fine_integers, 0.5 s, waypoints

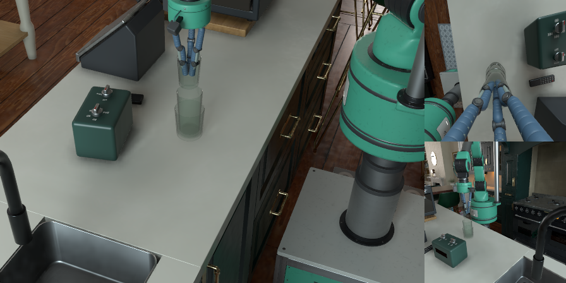R 519 445 211, 0 1 -100, 74 67 0, 17. Camera 27 1616 1024, 26 -73 -63, -93 -36 3
51935,44518,21077,-12695,-28667,-120,1706

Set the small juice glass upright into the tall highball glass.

52060,43891,14001,-12782,-28703,-37,2016
